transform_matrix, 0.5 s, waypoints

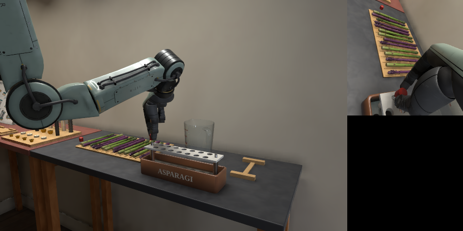R 508 -35 137, 3 2 -100, 60 80 3, 4, tips 20 41 148, 21 73 150, 8 54 76, -13 52 68. Base. Camera -129 -569 354, 80 56 -18, 57 -82 0
matrix: -0.803 0.596 0.030 0.508 0.596 0.803 0.021 -0.035 -0.011 0.035 -0.999 0.137; gripper: 0.004; thumb: 0.020 0.041 0.148; index: 0.021 0.073 0.150; middle: 0.008 0.054 0.076; ring: -0.013 0.052 0.068
base: 0.000 0.000 0.000

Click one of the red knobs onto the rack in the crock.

matrix: -0.802 0.595 0.038 0.506 0.596 0.802 0.021 -0.035 -0.018 0.040 -0.999 0.119; gripper: 0.000; thumb: 0.023 0.069 0.136; index: 0.027 0.044 0.137; middle: 0.008 0.053 0.076
